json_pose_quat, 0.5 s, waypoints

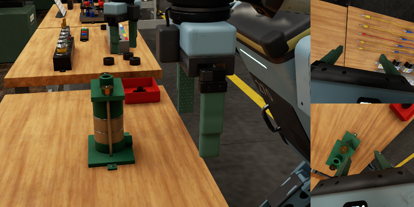R 467 -203 268, 0 1 -100, -63 -77 -1, 70. L 419 458 327, 0 0 -100, 0 100 0, 110. Base. Camera 520 867 516, -12 -92 -37, -99 13 -1
{"right": {"position": [0.467, -0.203, 0.268], "rotation": [0.004, -0.942, 0.336, 0.000], "gripper": 0.070}, "left": {"position": [0.419, 0.458, 0.327], "rotation": [0.000, -0.001, 1.000, 0.000], "gripper": 0.110}, "base": [0.000, 0.000, 0.000]}

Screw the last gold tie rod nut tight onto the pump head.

{"right": {"position": [0.417, -0.247, 0.275], "rotation": [0.001, -0.960, 0.281, 0.001]}}
